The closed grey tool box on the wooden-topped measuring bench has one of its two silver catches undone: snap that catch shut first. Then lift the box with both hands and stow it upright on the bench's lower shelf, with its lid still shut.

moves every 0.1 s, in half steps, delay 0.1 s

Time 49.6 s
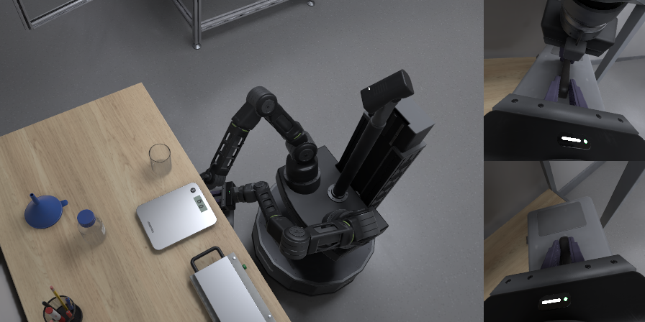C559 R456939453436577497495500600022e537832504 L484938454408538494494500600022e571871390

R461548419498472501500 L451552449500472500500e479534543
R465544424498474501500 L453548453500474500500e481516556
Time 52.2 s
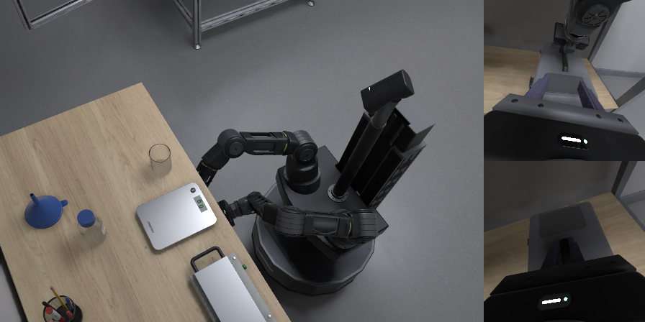C559 R425963409434567465453500588022e516869482 L489953432411537473471500596076e571859402

R453492453493492515500 L560486439500512500516
R463492460494494512500 L560486439500512500500
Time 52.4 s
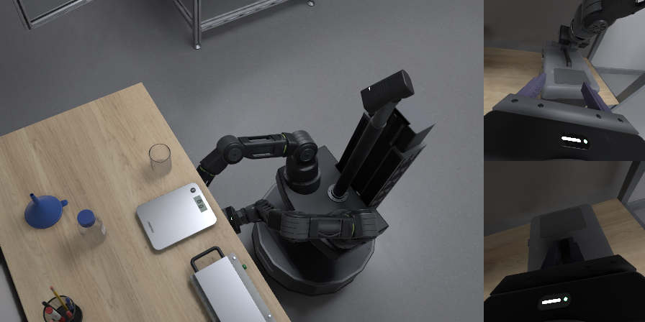C559 R419963403433563461450500587022e516875479 L495951425410538477475500597089e575855395

R473492470496496508500 L556488444500512500500
R484492485496498505500 L535492467
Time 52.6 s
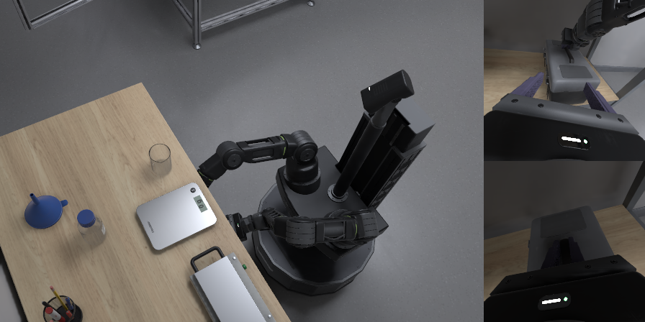C559 R416963399432561459448500586022e516878476 L502950419409538482480500598096e579851389

hold
hold
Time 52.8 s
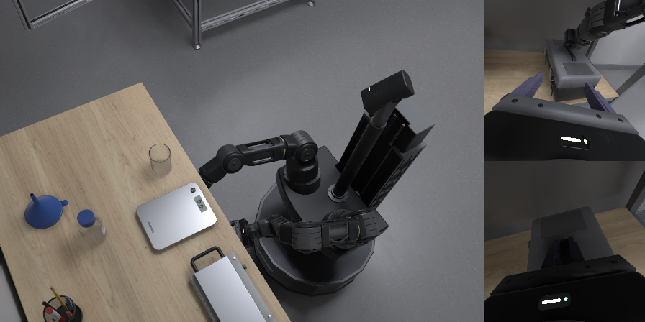C559 R415963398432560458448500585022e516879476 L505950416409538483482500598096e580851388

hold
hold
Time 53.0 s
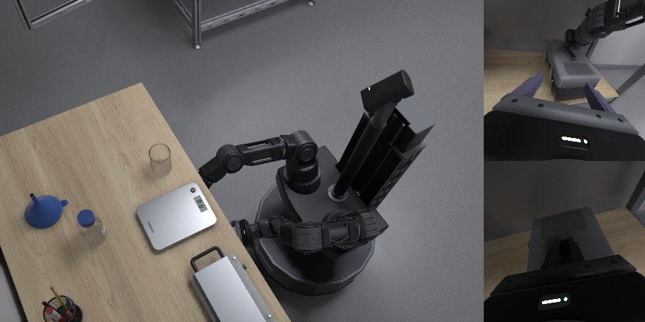C559 R415963398432560458448500585022e516879476 L504950416409538483482500598096e580851388

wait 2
L498498501
hold
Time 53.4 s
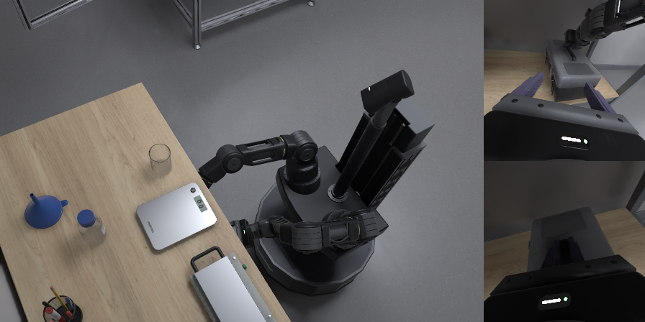C559 R415963398431560458448500585022e516879476 L504950416409538483482500598096e580851388

hold
hold
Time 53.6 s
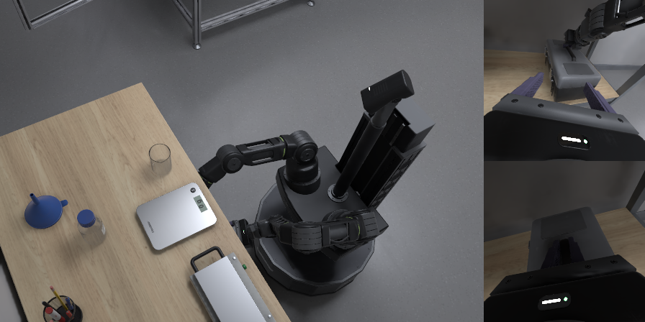C559 R415963398431560458448500585022e516879476 L504950416409538483482500598096e580851388

R496496498500500503528
hold
hold
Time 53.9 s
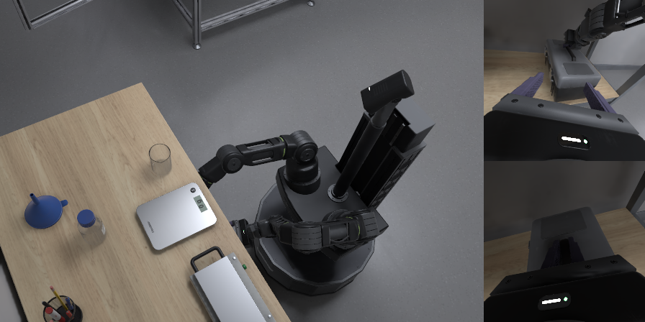C559 R415963398431559458448500585022e516880476 L504950416409538483482500598096e580851388

hold
hold
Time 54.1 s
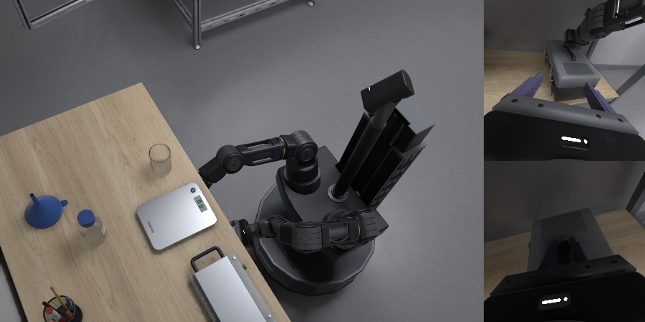C559 R414962398431559458448500585037e516880476 L504950416409538483482500598096e580851388

hold
hold
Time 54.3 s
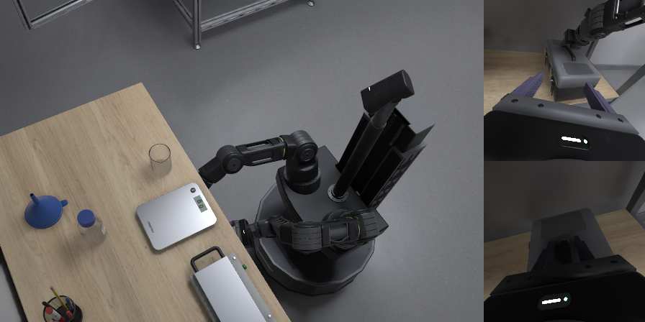C559 R414962398431559458448500585050e516880476 L504950416409538483482500598096e580851388

hold
R510490507
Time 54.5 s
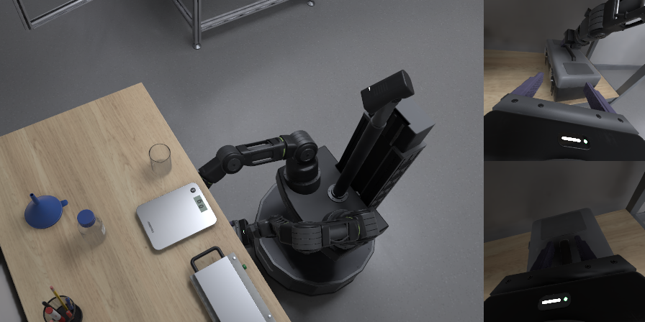C559 R414962398431559458448500585050e516880476 L504950416409538483482500598096e580851388

R526470516
R543458528500500500512
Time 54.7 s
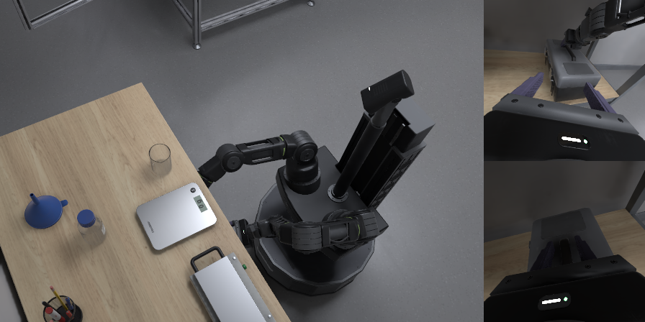C559 R417960400431559458448500585050e516876480 L504950416409538483482500598096e580851388

R564458537
R579464547500500500528
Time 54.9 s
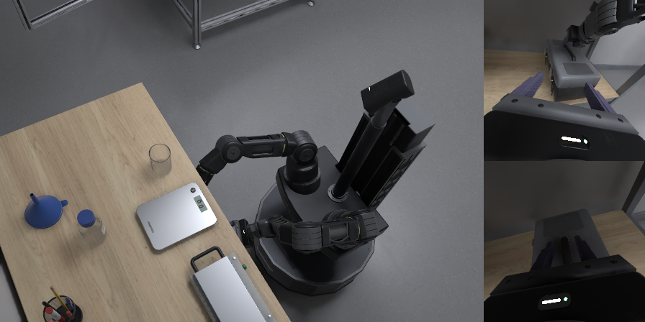C559 R423955404431559458448500585050e515869488 L504950416409538483482500598096e580851388

R587468551
R592472554500500500536
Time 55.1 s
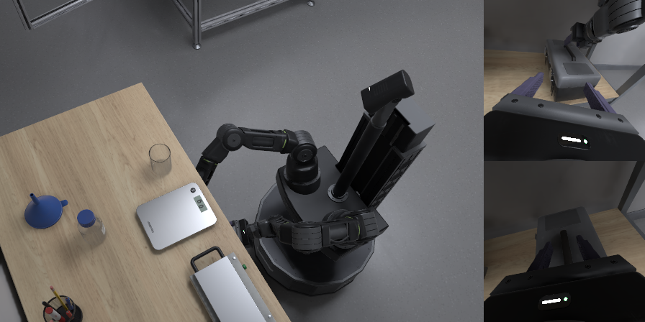C559 R430953408430558458448500586062e516866492 L504950416409538483482500598096e580851388

R592474554e525442561
R587476551500498497530
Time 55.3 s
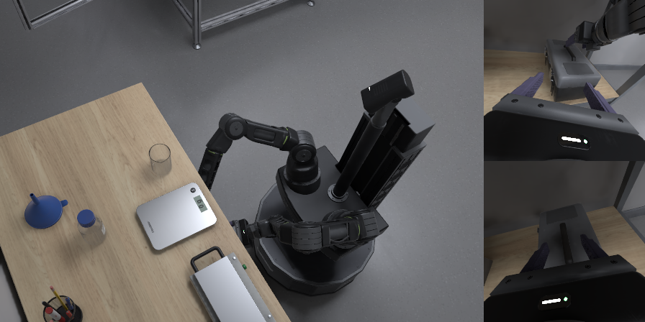C559 R443949415430558458448500586084e519857504 L504950416409538483482500598096e580851388

R579478547
R563484538502500499516
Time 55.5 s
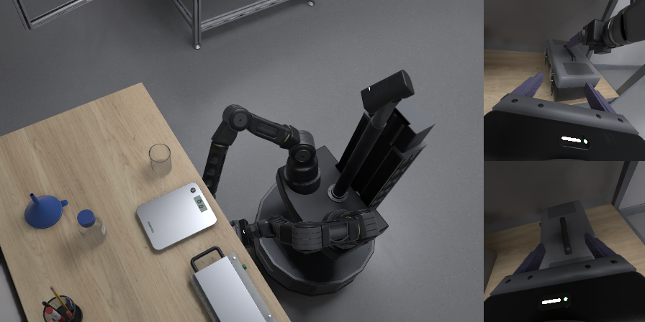C559 R451946420431559457447500585102e522852509 L504950416409538483482500598096e580851388

R542490527
R523494515
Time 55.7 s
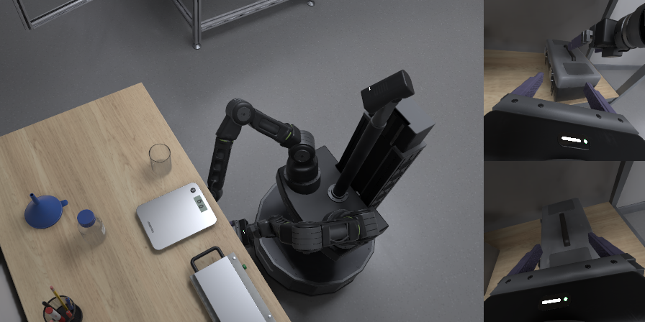C559 R455945423431559458448500585109e523850511 L504950416409538483482500598096e580851388

R511496505
hold
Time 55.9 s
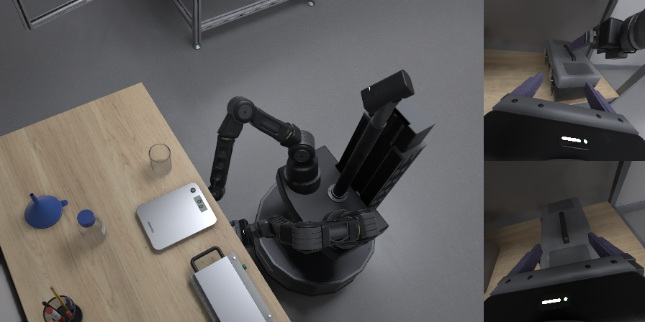C559 R457945424431559458448500585109e525848512 L504950416409538483482500598096e580851388

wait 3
R500498500
R498498501
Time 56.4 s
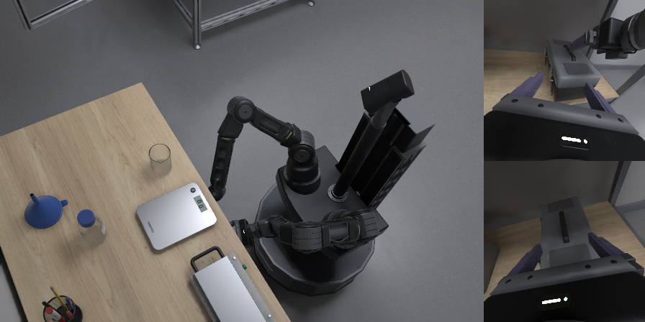C559 R457945424431559458448500585109e524848512 L504950416409538483482500598096e580851388

hold
hold
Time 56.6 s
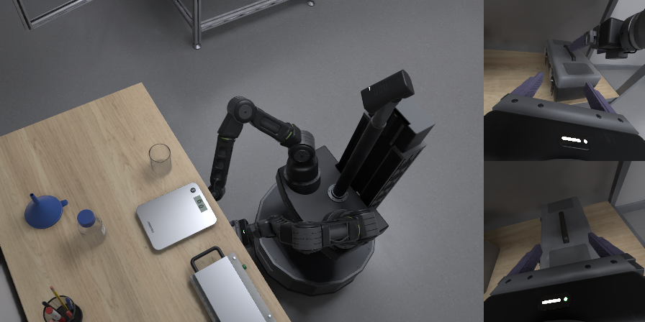C559 R457945424431559458448500585109e524848512 L504950416409538483482500598096e580851388

hold
R502498499
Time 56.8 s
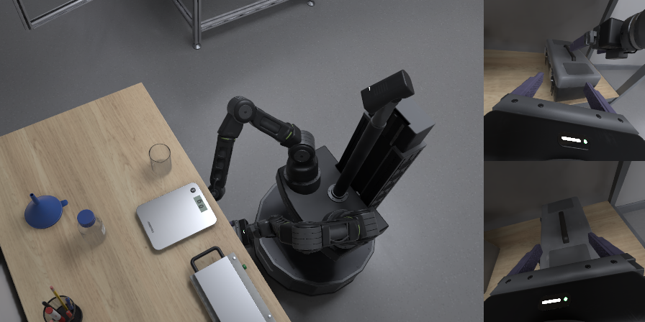C559 R457945424431559458448500585109e524848512 L504950416409538483482500598096e580851388

hold
hold
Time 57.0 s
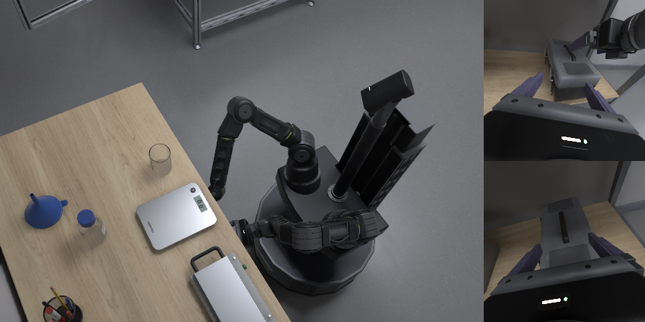C559 R457945424431559458448500585109e524848512 L504950416409538483482500598096e580851388

hold
hold
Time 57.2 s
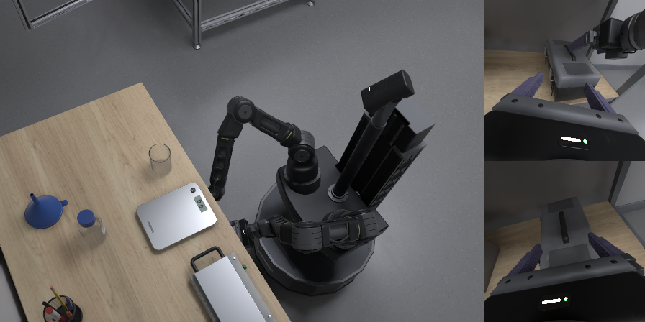C559 R457945424431559458448500585109e524848512 L504950416409538483482500598096e580851388

hold
